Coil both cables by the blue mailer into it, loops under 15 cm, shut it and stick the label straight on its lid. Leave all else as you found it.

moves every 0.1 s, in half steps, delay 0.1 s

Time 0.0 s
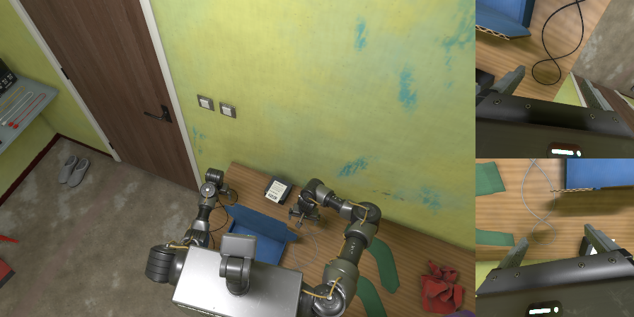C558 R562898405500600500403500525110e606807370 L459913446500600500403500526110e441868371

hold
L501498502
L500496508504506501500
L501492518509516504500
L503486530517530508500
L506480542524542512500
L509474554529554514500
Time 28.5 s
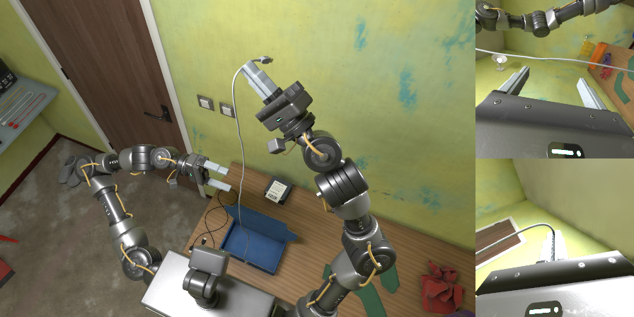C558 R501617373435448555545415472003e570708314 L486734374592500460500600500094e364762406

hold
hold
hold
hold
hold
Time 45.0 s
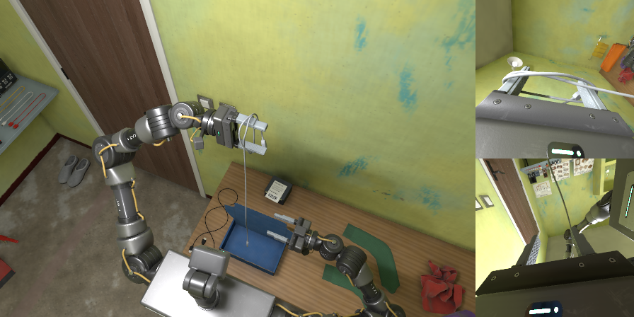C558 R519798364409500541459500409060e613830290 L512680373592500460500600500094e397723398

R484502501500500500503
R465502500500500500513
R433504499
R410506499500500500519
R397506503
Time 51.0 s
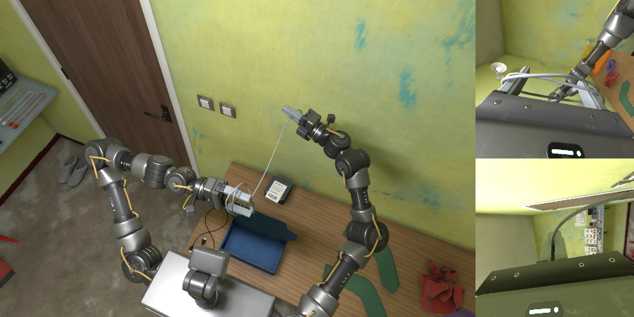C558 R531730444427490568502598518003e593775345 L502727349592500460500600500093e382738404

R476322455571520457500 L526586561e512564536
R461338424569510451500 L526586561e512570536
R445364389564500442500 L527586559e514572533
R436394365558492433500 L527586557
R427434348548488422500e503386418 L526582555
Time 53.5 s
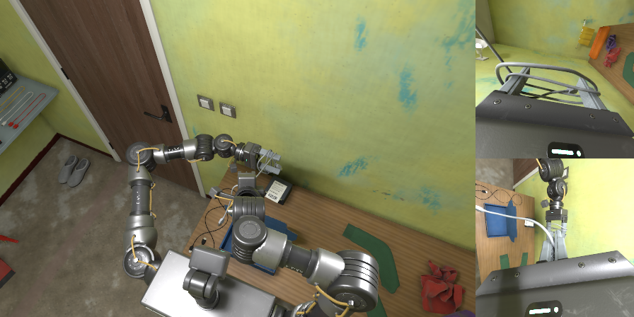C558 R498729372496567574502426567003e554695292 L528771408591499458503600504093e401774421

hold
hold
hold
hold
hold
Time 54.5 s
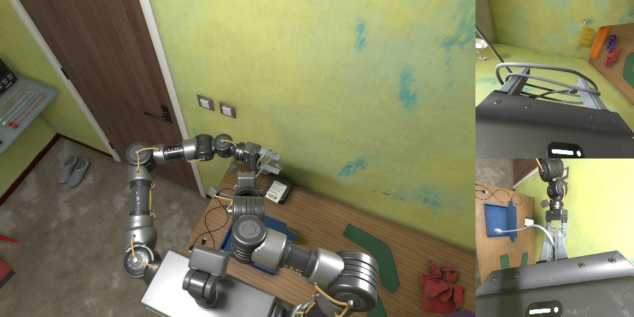C558 R498729372496567574502426567003e554695292 L528771408591499458503600504093e401774421

hold
hold
hold
hold
hold
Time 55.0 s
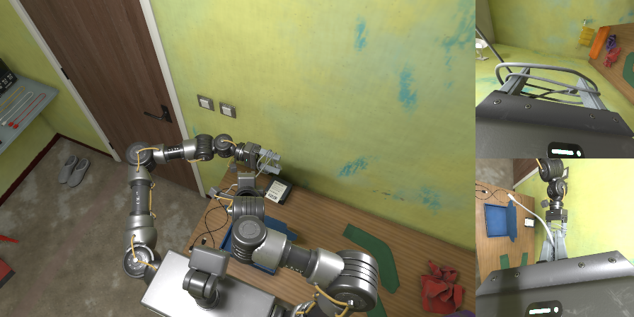C558 R498729372496567574502426567003e554695292 L528771408591499458503600504093e401774421

hold
hold
hold
hold
hold
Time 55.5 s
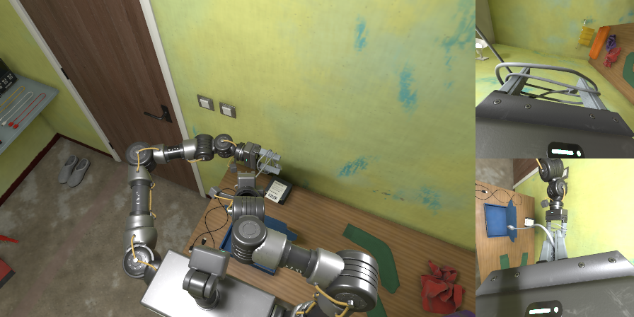C558 R498729372496567574502426567003e554695292 L528771408591499458503600504093e401774421

hold
hold
hold
hold
hold
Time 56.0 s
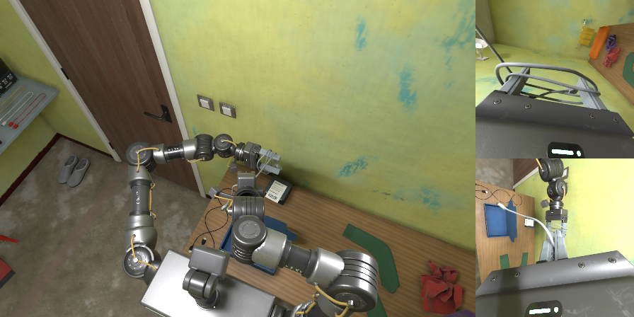C558 R498729372496567574502426567003e554695292 L528771408591499458503600504093e401774421

hold
hold
hold
hold
hold
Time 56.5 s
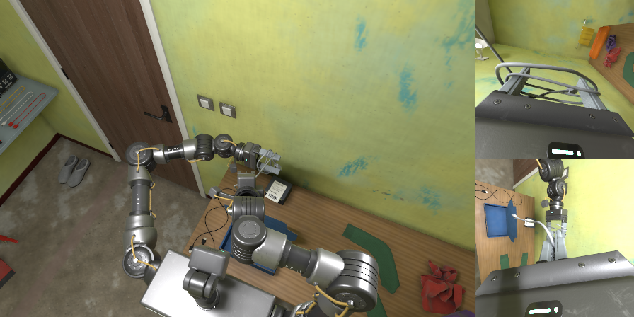C558 R498729372496567574502426567003e554695292 L528771408591499458503600504093e401774421

hold
hold
hold
hold
hold
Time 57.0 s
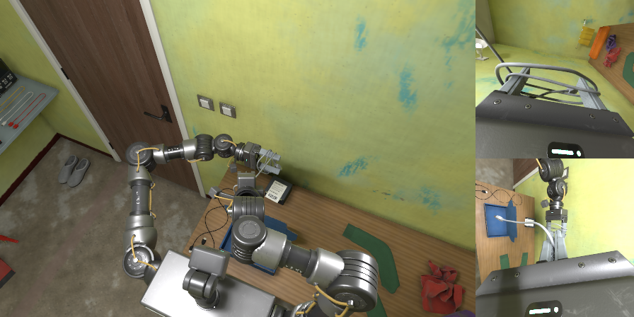C558 R498729372496567574502426567003e554695292 L528771408591499458503600504093e401774421

hold
hold
hold
hold
hold
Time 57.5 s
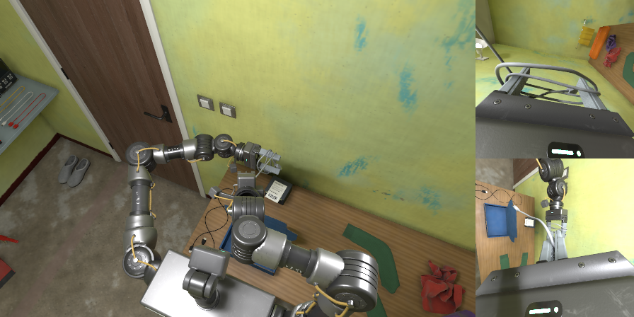C558 R498729372496567574502426567003e554695292 L528771408591499458503600504093e401774421

hold
hold
hold
hold
hold
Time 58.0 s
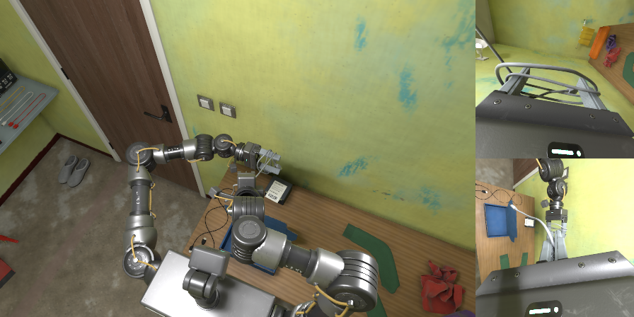C558 R498729372496567574502426567003e554695292 L528771408591499458503600504093e401774421

hold
hold
hold
hold
hold
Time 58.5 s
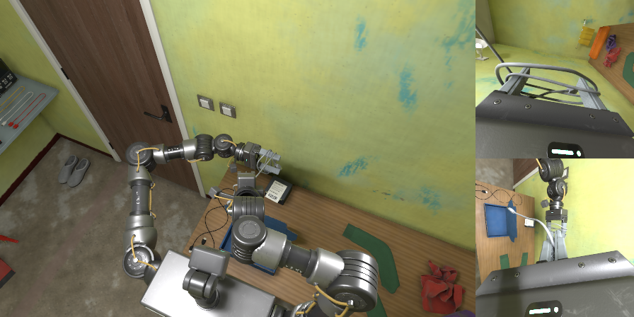C558 R498729372496567574502426567003e554695292 L528771408591499458503600504093e401774421

hold
hold
hold
hold
hold
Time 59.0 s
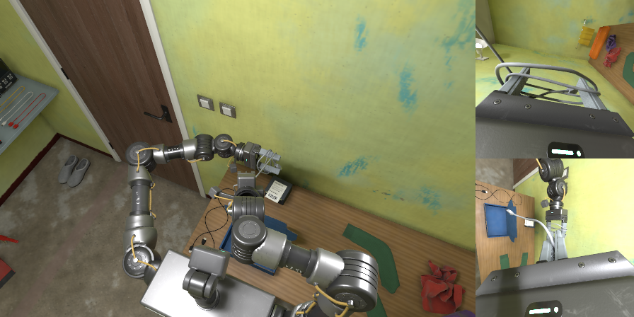C558 R498729372496567574502426567003e554695292 L528771408591499458503600504093e401774421

hold
hold
hold
hold
hold
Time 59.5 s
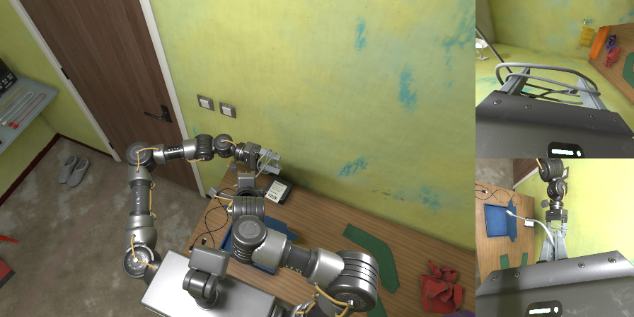C558 R498729372496567574502426567003e554695292 L528771408591499458503600504093e401774421

hold
hold
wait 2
R489490491
R482490495
R473492501
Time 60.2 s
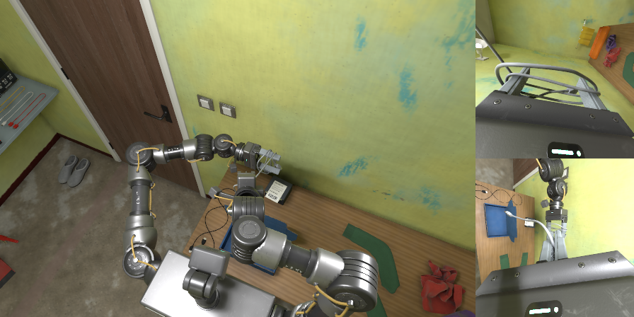C558 R498729372496567574502426567003e554695293 L528771408591499458503600504093e401774421

R460496514
R449502525501500502510
R448502530501500502507
R455502525501500502531
R468498513
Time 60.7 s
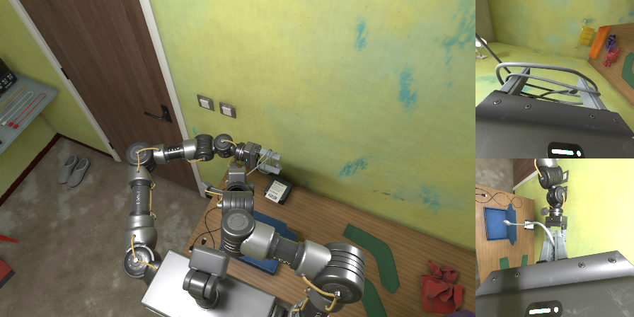C558 R491730377496567574502426567003e547694297 L528772409591499459502600503092e401774421

R482496503501500502540
R492494494501500502540
R495492491501500502540
R496488487501502502540
R497482482500500500500
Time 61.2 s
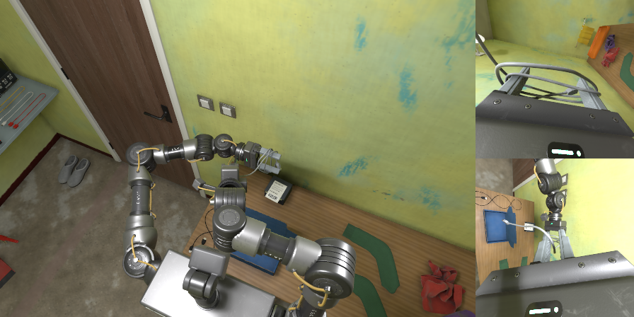C558 R487730379496566575502425566024e544694299 L528773410591500459501600501093e401774421

R498472471500500500500
R502466462
R502462456
R504464457
R501472468
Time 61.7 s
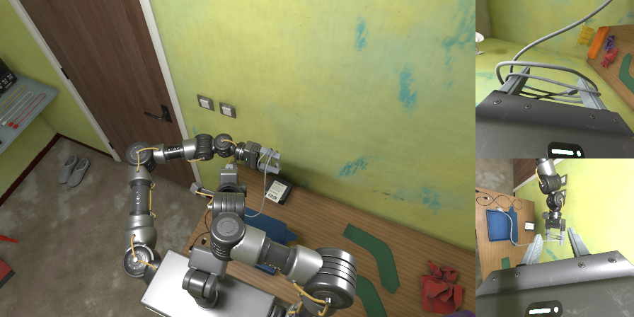C558 R487723372496566575503425566050e543693292 L528773410592500460500600500093e401774421

R500482479
R500492492
hold
hold
hold
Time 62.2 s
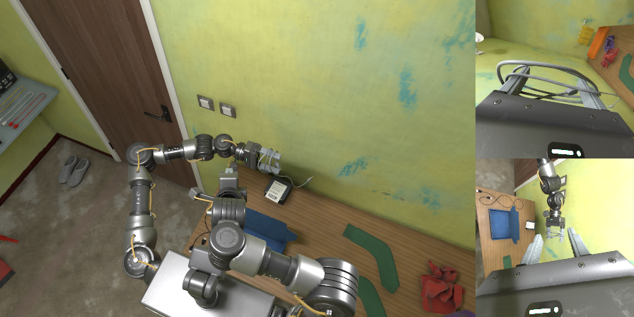C558 R487719367496566575503425566050e543692288 L528773410592500460500600500093e401774421

hold
hold
hold
R502506499495500512500 L499494498
R506514500489498528503 L499486496
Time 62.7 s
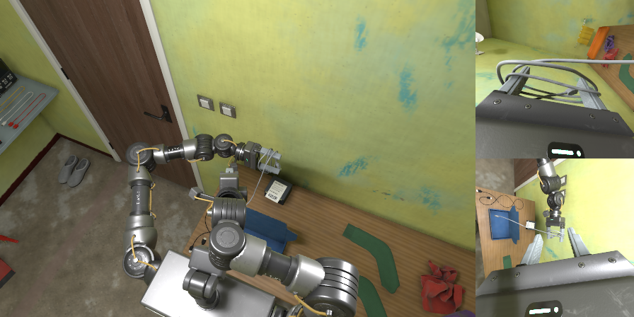C558 R487719367496566575503425566050e543692288 L528773410592500460500600500093e401774421

R515526500482496553500 L498472492
R521536500477494571504 L501462487
R527540499471494587500 L502454485
R527540499467492595500 L499452484
R525538499466492597500e675646572 L496448485
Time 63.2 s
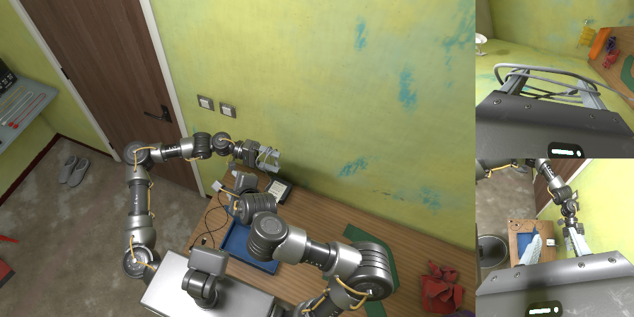C558 R489726367464568564530443577054e569702300 L527766408592500460500600500093e400770420

R523536500466492597504 L491448484
R520532498466492599500 L491446482
R524530497466492599500 L491448482
R529530500463494594500 L493446481
R536534502457496589500 L495446483
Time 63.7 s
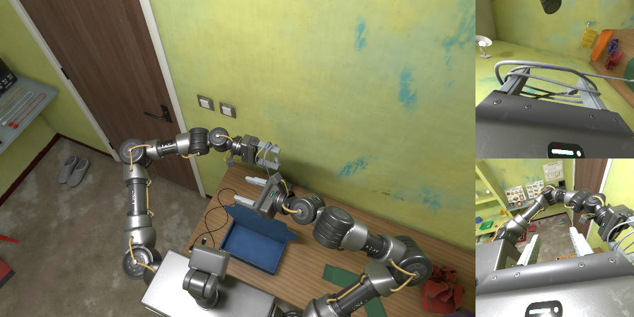C558 R495734367418533546549501587058e605741314 L526754404592500460500600500093e399764419

R537540504441500577500e552646493 L493440481
R535546506429502564503e536610481 L491438482
R534550509418502553500e528578473 L488434479
R532556509411500546500 L488434479
R534558511408500541500 L489434478
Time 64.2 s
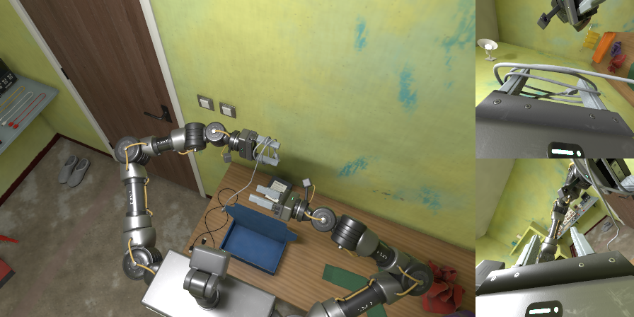C558 R504744369409500541531567567061e617773313 L524740400592500460500600500093e398756417

R537560512405498540500 L492436479
R539560514408500541500 L494434481
R537558512408500541500e514544469 L493434481
R532558511408500541500e511536468 L490434480e501458481
R529558514405500540500 L489434478
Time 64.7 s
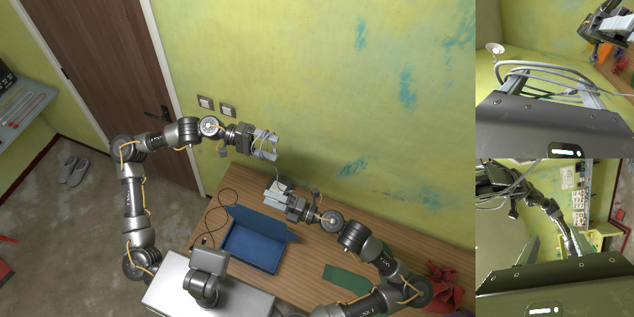C558 R513758372409500541499600499061e621785306 L522724395592500460500600500093e398748414

R525558516407500539500 L490434480
R525558516407500539500 L490434480
R526560517406500542500 L491434482
R526558517406500542500 L493434481
R523556516410500541500e501530483 L493436481
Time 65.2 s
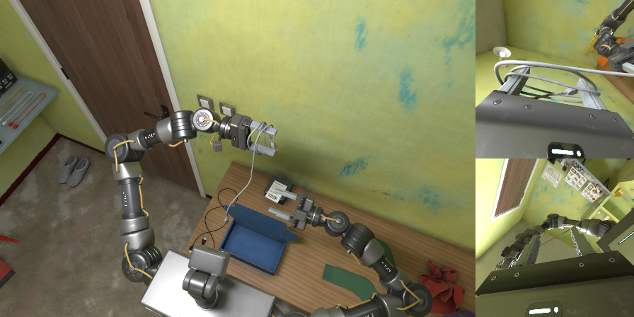C558 R520772375409500541469565431061e622794300 L520708390591500460500600500093e398739409

R523550514417500537500e501520487 L493442481
R517540510435500527500 L494454485
R511528509456500519500 L495468489
R506514505478500511500 L497484497
L498494501
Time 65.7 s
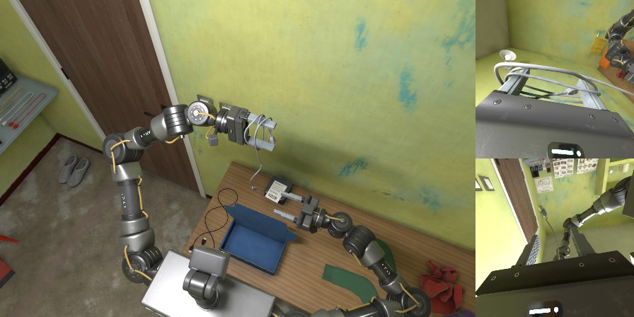C558 R525783378409500541459504409061e622799297 L519696386591500460500600500093e400733405

hold
hold
hold
hold
hold
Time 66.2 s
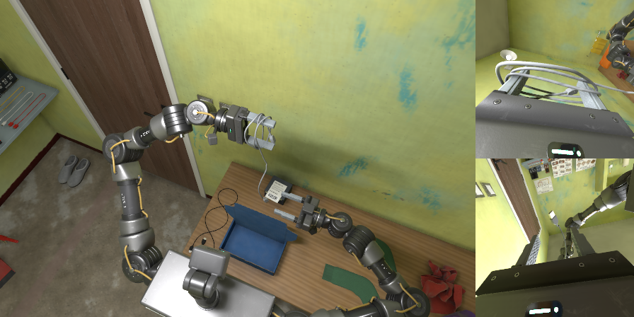C558 R525784379409500541459500409061e622800297 L518695387592500460500600500093e400732405

hold
hold
hold
hold
hold
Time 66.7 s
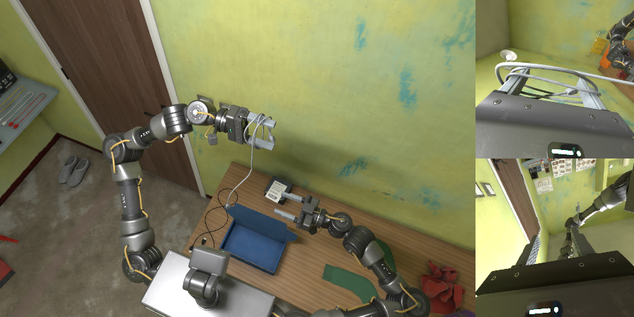C558 R525784379409500541459500409061e622800297 L518695387592500460500600500093e400732405

hold
hold
hold
hold
hold
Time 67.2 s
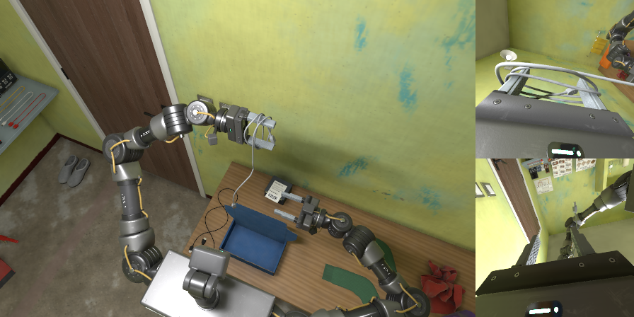C558 R525784379409500541459500409061e622800297 L519695387592500460500600500093e400732405

hold
hold
hold
hold
hold
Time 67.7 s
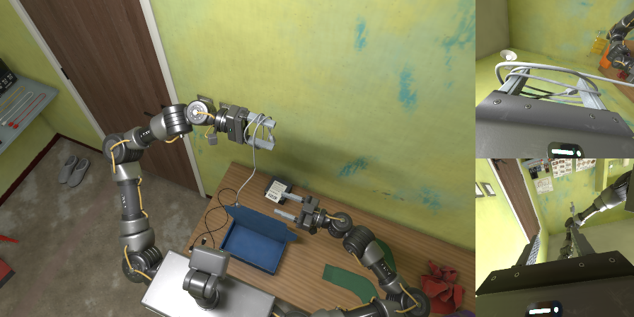C558 R525784379409500541459500409061e622800297 L518695386592500460500600500093e400732405

hold
hold
hold
hold
hold
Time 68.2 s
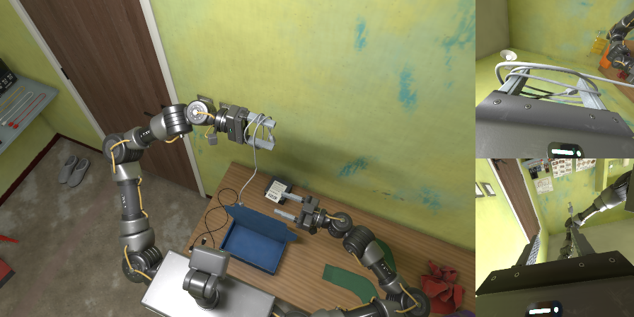C558 R525784379409500541459500409061e622800297 L518695386592500460500600500093e400732405

hold
hold
hold
hold
hold
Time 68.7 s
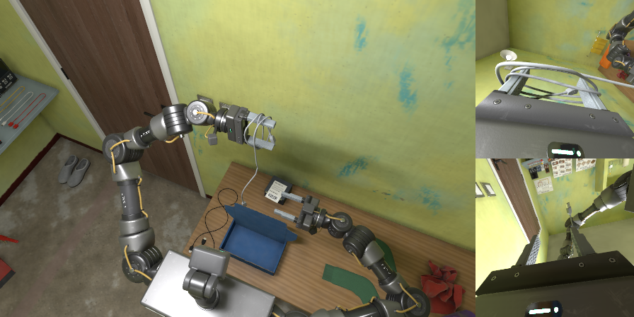C558 R525784379409500541459500409061e622800297 L518695387592500460500600500093e400732405

hold
hold
hold
hold
hold
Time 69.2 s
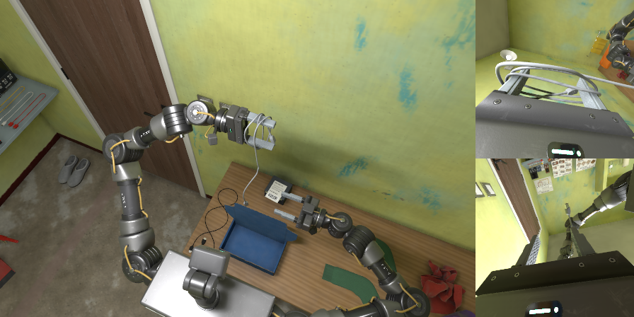C558 R525784379409500541459500409061e622800297 L518695386592500460500600500093e400732405

hold
hold
hold
hold
hold
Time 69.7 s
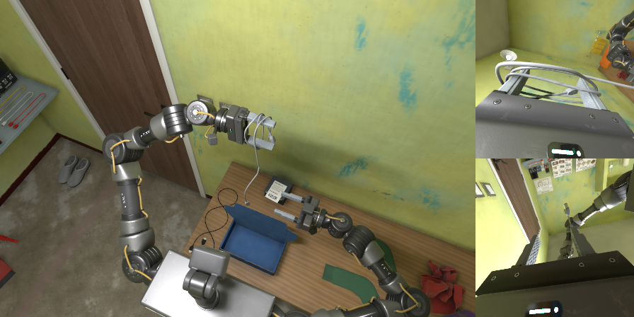C558 R525784379409500541459500409061e622800297 L518695386592500460500600500093e400732405

hold
hold
hold
hold
hold
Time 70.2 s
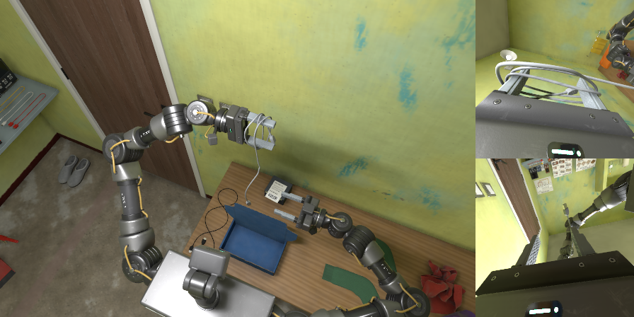C558 R525784379409500541459500409061e622800297 L518695386592500460500600500093e400732405

hold
hold
hold
hold
hold
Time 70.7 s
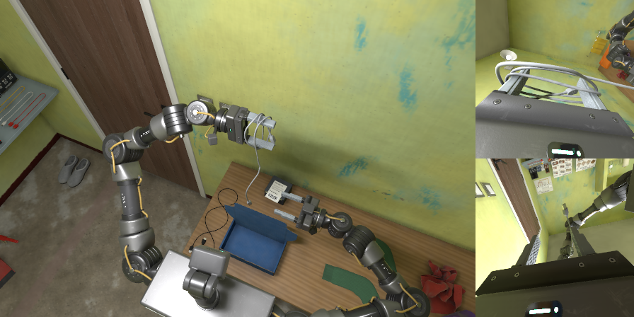C558 R525784379409500541459500409061e622800297 L518695386592500460500600500093e400732405

hold
hold
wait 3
R485498498502500499500
R467494495503500497500
R441490492507500496500
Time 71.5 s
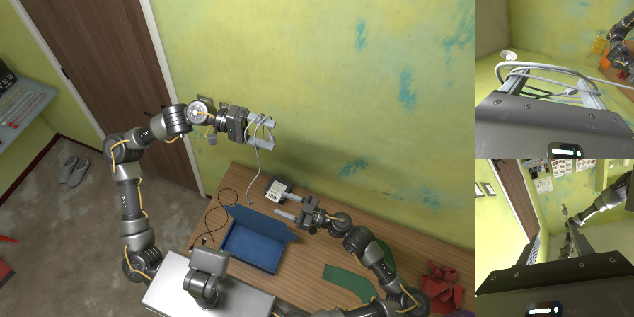C558 R525784379409500541459500409061e622800297 L519695386592500460500600500093e400732405

R422486491511500495500
R409488495511500495500
R409490503509500495500
R422494512
R438496516502500499460
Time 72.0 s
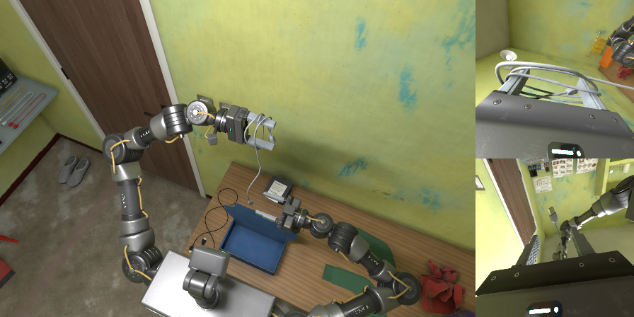C558 R507781378409500541460508409061e617800311 L518695386592500460500600500093e400732405

R460498514500500500460
R476500509500500500460
R488500503500500500460
R496500501500500500466
hold
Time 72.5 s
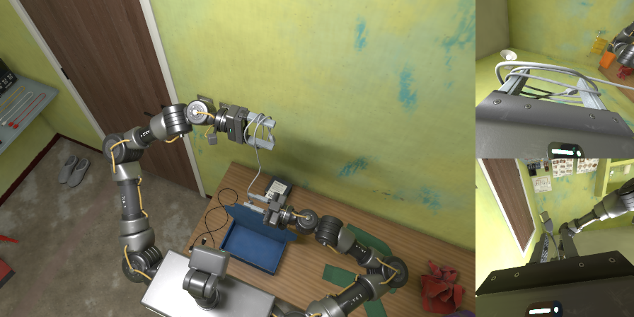C558 R497781380409500540460509409020e612801322 L518695387592500460500600500093e400732405

hold
R503500503
R507500508496500501500
R514502521493500504500e505494494
R521502529489500505500e505494494
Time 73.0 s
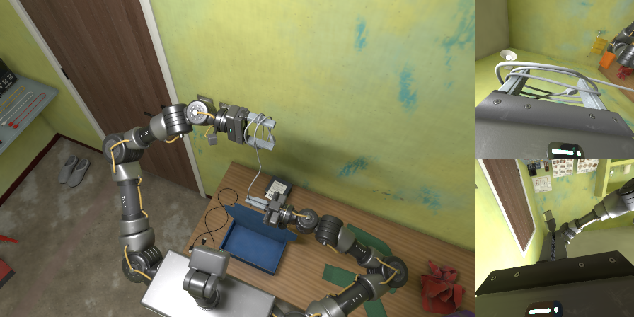C558 R498781381409500540460509409003e612801322 L518695387592500460500600500093e400732405

R523502531489500505500e503502495
R520502525491500505500e501500498
R511502516e498504501
hold
R500498500
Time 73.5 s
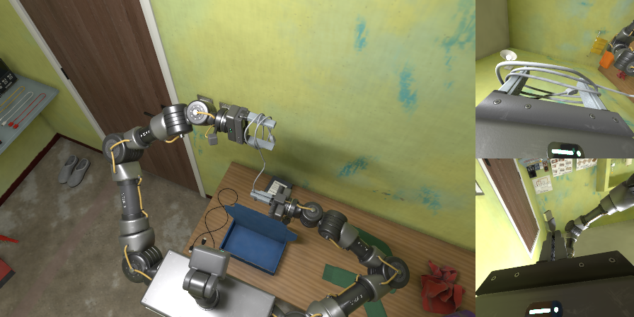C558 R502781387408500540460500408003e612800321 L519695387592500460500600500093e400732405

hold
hold
hold
hold
R500506500
R500510500
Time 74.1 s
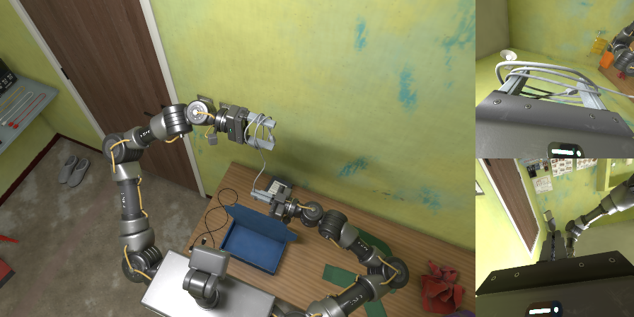C558 R502781388409500540460501409003e612801321 L519695387592500460500600500093e400732405

R499514498
R499512498
R499512498
R500512500
R500514500
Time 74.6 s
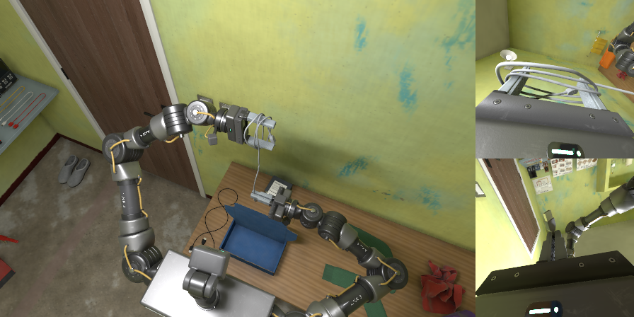C558 R502784387409499540460501409003e612803320 L519695386592500460500600500093e400732405

R500514500
R500498500
hold
hold
L499500498
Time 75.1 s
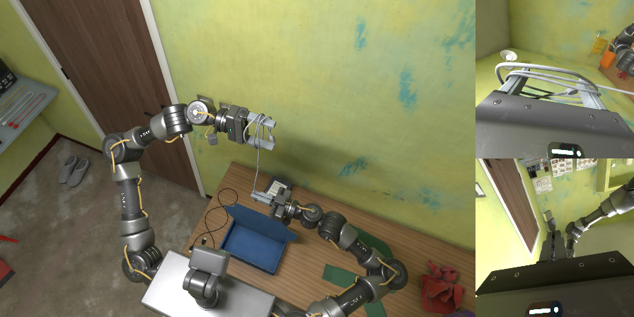C558 R502784387409499540460501409003e612803320 L518695387592500460500600500093e400732405

hold
hold
R509500522507500496500 L499502498
R520498548518500491500 L499506496
R539490593537500483500 L496510493
R553478626553502476500 L493514490
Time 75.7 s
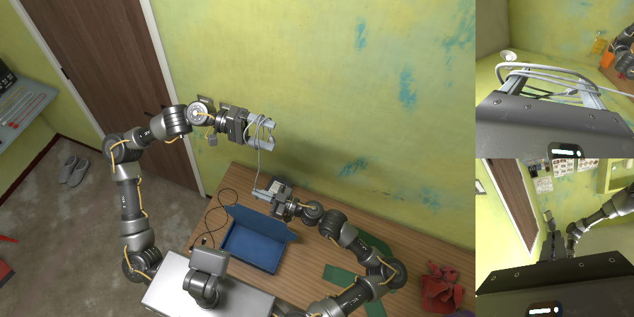C558 R504784391408500540460506409003e612803321 L518696386592500460500600500093e400732405

R565456652566502470500e470440561 L492516486
R566436656572504467500 L492518486
R564408650577510463500 L491518484
R558386635577520463500 L490518480
R550358617579534463500 L490518480
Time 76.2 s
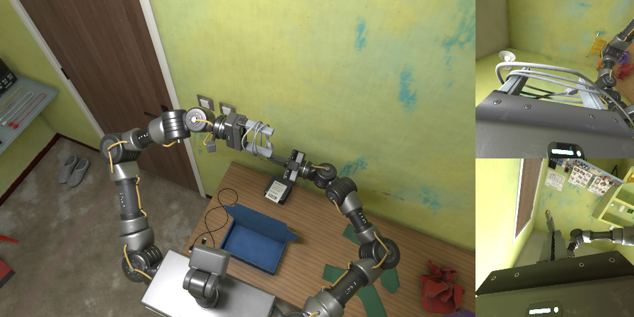C558 R518773425409500542467560427003e604789335 L517700383592500460500600500093e397734406

R543340598581542464500 L491520478
R531326570579546463500e471394508 L492520479
R522314548579546463500e471392500 L494522481
R509304518580542458500 L494524487
R498308494578536454500 L495528489
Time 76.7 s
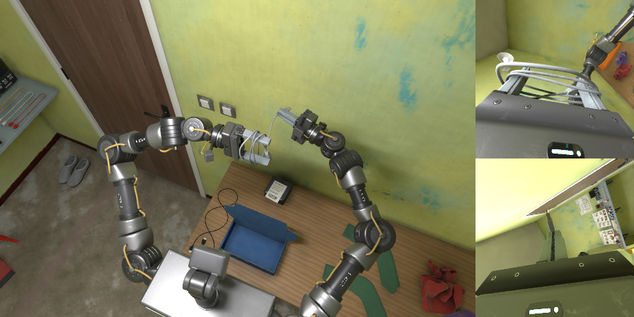C558 R528736446425492565480597489003e595764341 L515704379592500460500600500093e394736407

R481312464577528451500 L496532493
R467324437574520447500 L499534496
R456340406575510441500 L499536498
R447362382571502438500e489406439 L501536498
R437390362570494432500 L501536498
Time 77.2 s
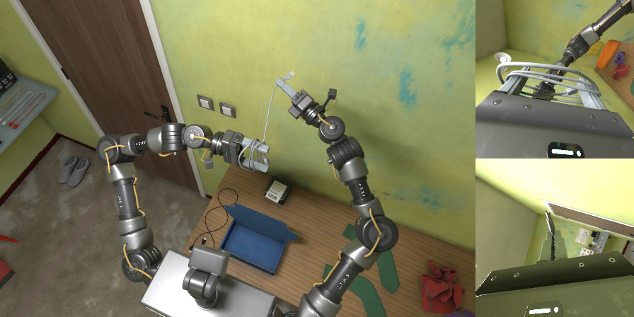C558 R523693437432478570524583550003e589740335 L514712378592500460500600500093e392739408

R429416348567486431500 L501536498
R423448341564480427500 L499534498
R422472346564478427500 L500530500
R423494356567480431500 L502524508
R433510376571482436500e495454431 L505516511
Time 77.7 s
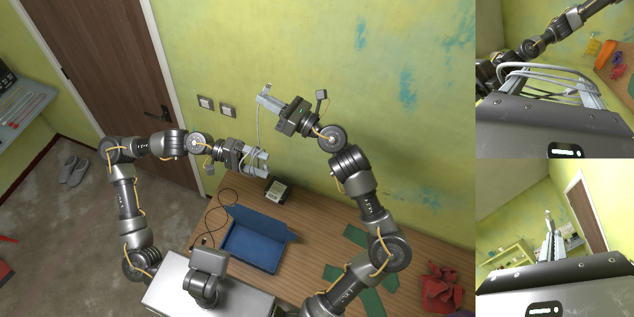C558 R506675402415488551548521585003e588722317 L514720377592500460500600500093e391744410

R443524396577488442500 L506508515
R455534415584494451500 L509500516
R465548429589498455500 L510496520
R475558441592498457500 L510494520
R483568457590498457500 L510496520
